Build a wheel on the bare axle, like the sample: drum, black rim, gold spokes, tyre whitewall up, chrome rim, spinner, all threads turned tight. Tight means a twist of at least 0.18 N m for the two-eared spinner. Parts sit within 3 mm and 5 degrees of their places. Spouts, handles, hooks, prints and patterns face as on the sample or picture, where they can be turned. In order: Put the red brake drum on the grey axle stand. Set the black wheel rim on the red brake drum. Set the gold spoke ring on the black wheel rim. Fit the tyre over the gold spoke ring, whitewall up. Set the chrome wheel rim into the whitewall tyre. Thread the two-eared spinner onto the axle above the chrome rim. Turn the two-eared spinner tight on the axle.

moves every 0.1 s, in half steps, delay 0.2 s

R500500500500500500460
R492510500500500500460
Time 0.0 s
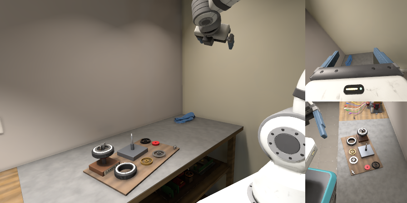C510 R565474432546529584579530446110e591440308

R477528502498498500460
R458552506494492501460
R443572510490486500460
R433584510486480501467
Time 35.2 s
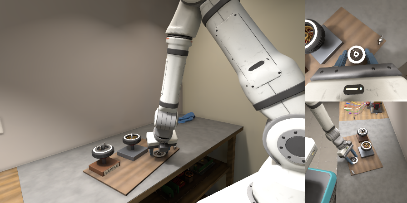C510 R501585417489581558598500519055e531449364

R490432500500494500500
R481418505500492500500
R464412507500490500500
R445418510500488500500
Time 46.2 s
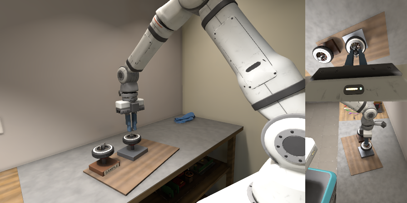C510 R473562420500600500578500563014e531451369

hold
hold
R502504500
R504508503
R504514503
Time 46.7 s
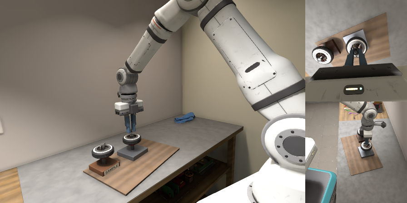C510 R473563421500600500578500562014e531451369

R502514500
R500514498
R500512500
R500508500
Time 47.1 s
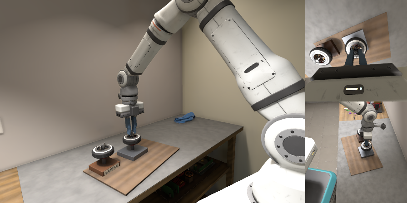C510 R473565421500600500578500562014e530452370

hold
hold
R500504500500522500500
R500504500500548500500
R500504500500582500500
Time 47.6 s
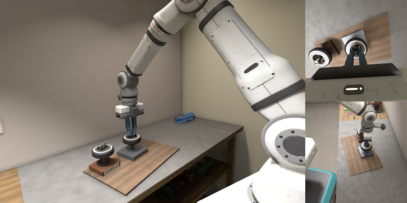C510 R473565421500600500581500559014e530452370

R502504500500606500500
R502504500500620500500
R502504500500622500500
R502504500500622498500
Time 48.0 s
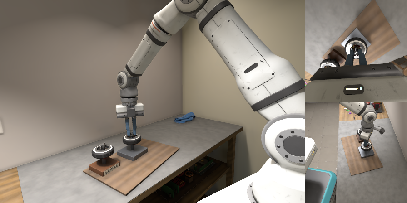C510 R473565421500600500600500507014e530452370

R504504501500622498500
R504504499500622498500
R504504499498622498500
R504504499498624498500
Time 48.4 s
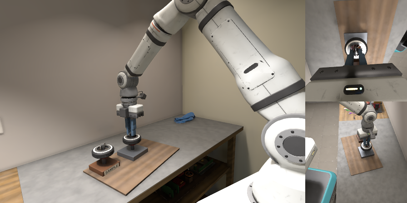C510 R473565421499600500571501430014e530452370

R504504499498624498500
R504504499498622498500
R505504497498622498500
R505504497498622498500
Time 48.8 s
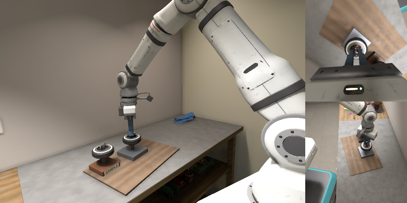C510 R473565421499600500494500400014e530452370

R505504497498624498500
R505504495498624498500
R505504495498622498500
R505504495498622498500
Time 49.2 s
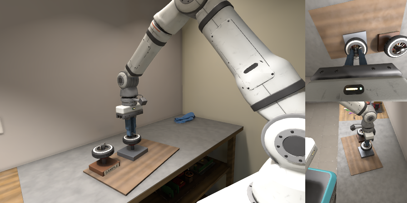C510 R473566421499600501421500439014e530452370

R503504494498622500500
R503504494498622500500
R503504494498622500500
R501504494498624500500
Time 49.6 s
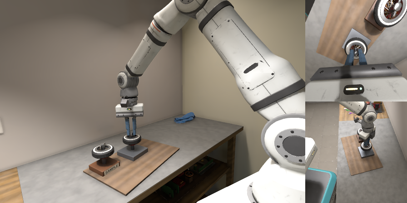C510 R473566421500600501404499529014e530452370

R501504494498624500500
R501504496498622500500
R501504496498622500500
R501504496498622500500
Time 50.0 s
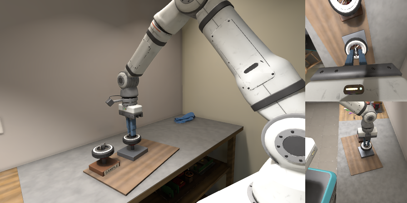C510 R473566421500600501449499586014e530452370

R501504496498620500500
R500504498498600500500
R500504498498574500500
R500504498498540500500
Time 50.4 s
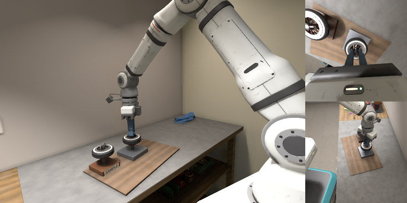C510 R473566421500600501529499596014e530452370

R500504498500516500500
hold
hold
R500500498498500500528
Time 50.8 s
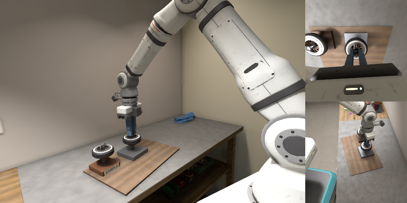C510 R473566421500600501552499586014e530452370

R500496498498496500500
R500496498500478500500
R500496500500454502500
R500498500500422502500
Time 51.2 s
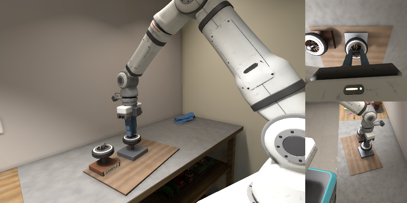C510 R473565420500600500543500590036e530452370

R500500502500396500500
R500500500500382500500
R500500500500380500500
R500498500500380502500
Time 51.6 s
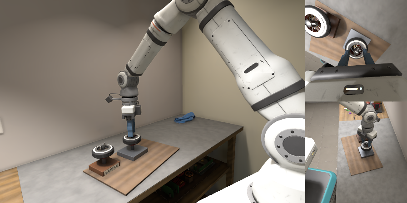C510 R473565421500600500473500596042e530452370

R500498500500380502500
R500500500500380500500
R500500500500380500500
R500500498498380500500
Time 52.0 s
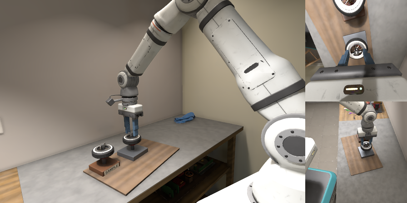C510 R473565421500600500415500553042e530452370

R500500500498380500500
R500500500500380502500
R500500500500380502500
R502500500500380502500
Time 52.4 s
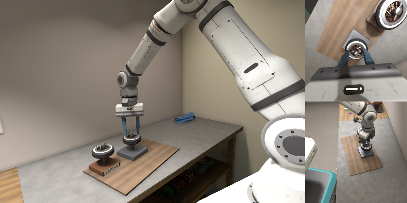C510 R473565421500600500407500462042e530452370

R500500500500380500500
R500500500500380500500
R500498500500380500500
R500500500500380502500
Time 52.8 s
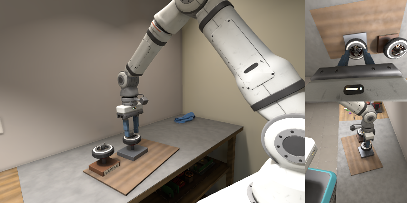C510 R473565421500600500456500410042e530452370

R500500500500380502500
R500500500500380502500
R500500500500380500500
R500500500500380500500
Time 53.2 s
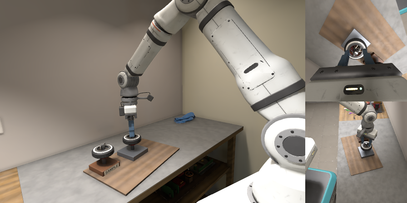C510 R473565421500600499547500412042e530452370

R500498498500380502500
R500498500500380502500
R500500500500380502500
R500500500500380500500
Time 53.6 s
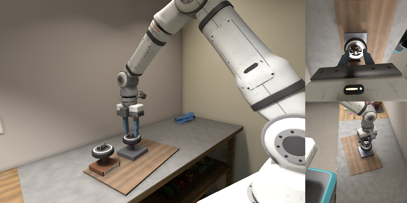C510 R473565421500600500597500477042e530452370

R500500500500384502500
R500498500500404502500
R500500500500430502500
R500500500502460500500
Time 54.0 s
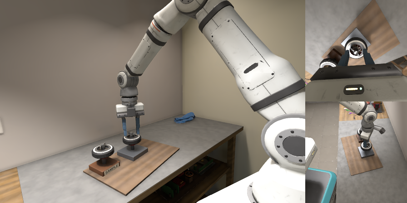C510 R473565421500600499588500548042e530452370

hold
R500500500500498500500
hold
hold
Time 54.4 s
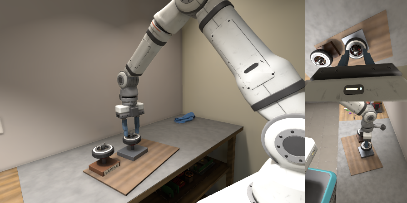C510 R473565421500600500582500558042e530452370

R500498498500500500467
hold
hold
R502500500500502500500
hold
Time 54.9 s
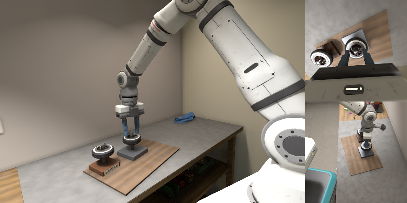C510 R473565420500600500582500558028e530452370

R500500500500504500500
R500500500500522500500
R500500500500548500500
R500502500500580500500
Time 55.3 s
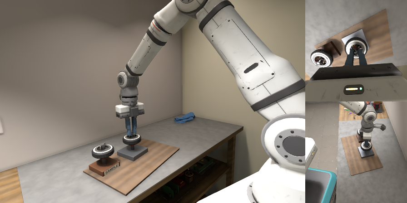C510 R473565421500600500585500553014e530452370

R502504500500604498490
R502506500500616498500
R502508500500620498500
R502508500500620498500
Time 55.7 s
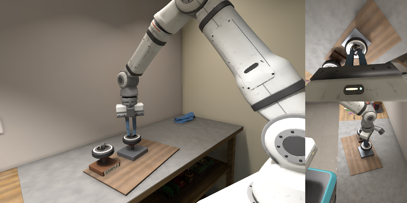C510 R473565420500600500600500500014e530452370

R504508501500620498500
R504508501498620498500
R504508501498620498500
R506508499498620498500
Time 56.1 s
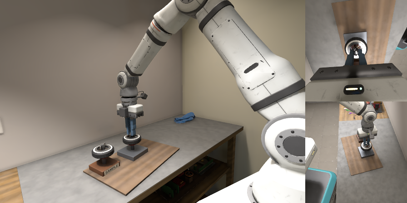C510 R473565421499600500559501419014e530452370

R506508499498620498500
R506508499498620498500
R507508497498620498500
R507508497498620498500
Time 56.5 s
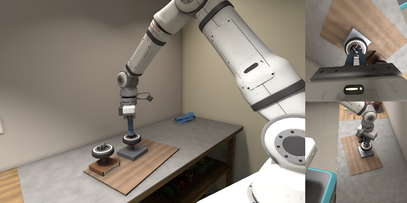C510 R473565421499600501479500402014e530452370

R505508497498620498500
R505508495498620498500
R505508495498620498500
R503508494496620499500
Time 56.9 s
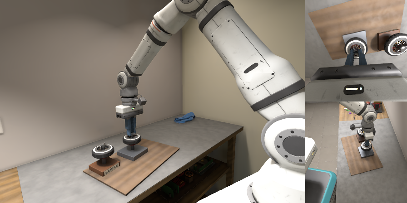C510 R473565421499600501413500451014e530452370

R503508494496620499500
R503508494498622500500
R501508494498622498500
R501508494498620500500
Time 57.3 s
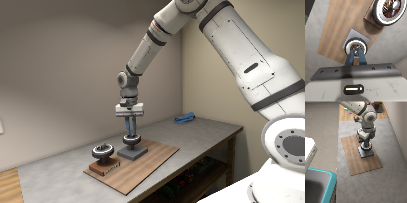C510 R473565421500600501405499532014e530452370

R501508494498620500500
R501508496498620500500
R499508496498620500500
R499508496498620500500
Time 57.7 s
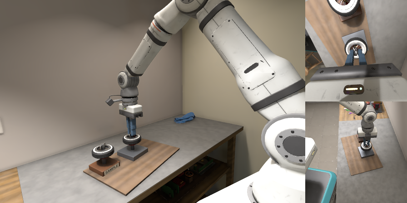C510 R474565421500600501461499592014e530452370

R498508498498616500500
R498508498498596500500
R498508498498572500500
R500508498498540500500
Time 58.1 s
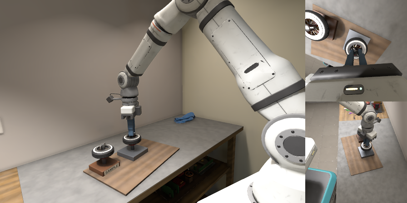C510 R474565421500600501537500593014e530452370

hold
hold
hold
R500502500500500500528
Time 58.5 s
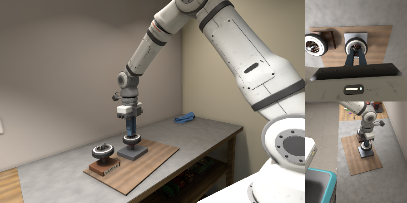C510 R474565421500600500553500585014e530452370

R500498500500496500500
R500498500498476500500
R500498498498452500500
R500500500500420500500
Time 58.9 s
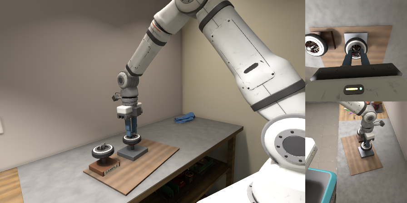C510 R474565421500600500544500590038e530452370

R500500500500394502500
R500498500500382502500
R500500500500378502500
R500500500500378500500
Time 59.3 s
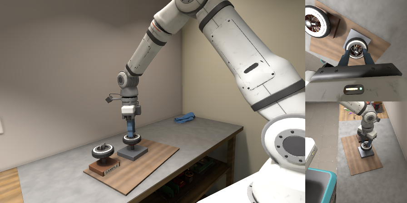C510 R474565421500600500484500599042e530452370

R500500500500378500500
R500500500500378500500
R500498498500378502500
R500498498500378502500
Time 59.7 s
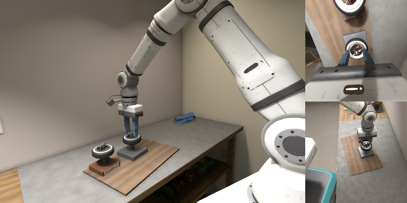C510 R474565421500600500410500543042e530452370

R500500500500380500500
R500500500500380500500
R500500500500378500500
R500500500500378500500
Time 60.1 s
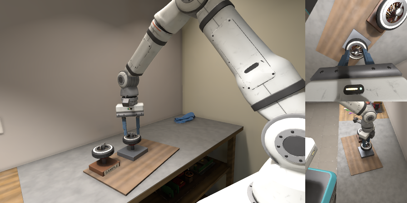C510 R473565421500600500404500471042e530452370

R500500500500378500500
R500500500498378500500
R500500500500378502500
R500500500500378502500
